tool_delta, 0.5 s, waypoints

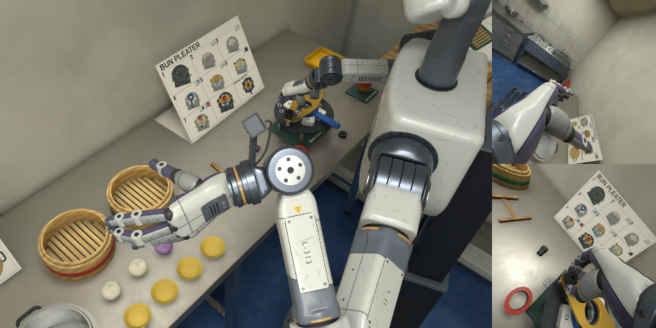R 195 1084 1232, 0 100 0, -93 0 37, 22, tips 14 28 124, 23 65 125, 6 65 125, -10 43 56, -22 41 51. L -136 553 440, -90 22 37, 37 -4 93, 96, tips 15 12 123, 21 -106 124, 4 -106 125, -13 -107 122, -28 -104 102. Base. Camera 1220, 3 74 67, 100 -4 0

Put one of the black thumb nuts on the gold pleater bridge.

R499500501500500616485t503515496i499492498m500493497r500500500l500500500 L500500501 B500500500
